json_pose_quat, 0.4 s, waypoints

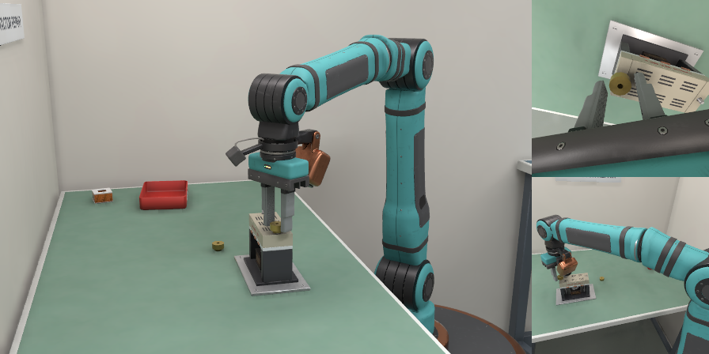R 481 457 986, 0 0 -100, 56 -83 0, 35. Camera 650 1530 1359, -13 -96 -26, -99 14 0
{"arm": {"position": [0.481, 0.457, 0.986], "rotation": [0.001, -0.956, -0.293, -0.001], "gripper": 0.035}}

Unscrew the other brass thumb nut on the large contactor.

{"arm": {"position": [0.482, 0.458, 0.983], "rotation": [-0.001, -0.988, 0.157, 0.000]}}
